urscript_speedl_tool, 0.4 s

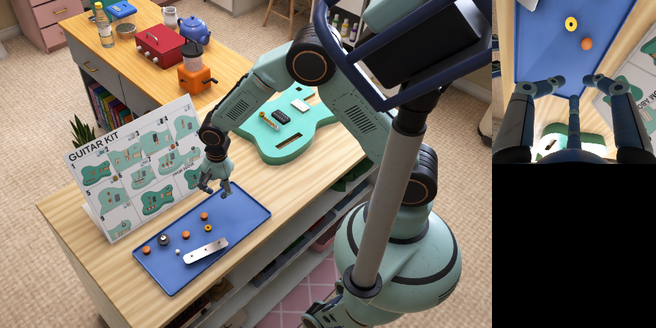R -71 1007 819, 0 100 0, -58 0 81, 33, tips 0 -24 146, 21 12 147, -21 13 147. Base. Camera 1105, 1 74 68, 100 -1 0

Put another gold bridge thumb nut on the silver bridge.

speedl(in_tool([0.159, -0.104, 0.046, -0.01, 0.00, -0.45]), a=5)
rq_move(197)
set_thumb([0.000, 0.000, 0.000])
set_index([0.000, 0.000, 0.000])
set_middle([0.000, 0.000, 0.000])
set_base([0.000, 0.000, 0.000])
